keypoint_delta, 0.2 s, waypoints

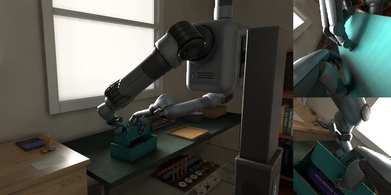R -56 367 1167, -26 96 6, -90 -27 36, 40, tips 17 19 124, 26 77 125, 6 75 124, -13 42 59. L -142 439 1211, 1 100 1, -46 2 -89, 57, tips 17 -9 124, 27 -83 125, 6 -83 125, -13 -40 67. Base. Camera 1296, 0 16 99, 100 0 0

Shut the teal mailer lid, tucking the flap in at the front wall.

R516509493475495507497496497t501502500i500498500m500501500r500499501 L500500500498501496502500504t501500500i500500500m500500500r500500500 B500500500
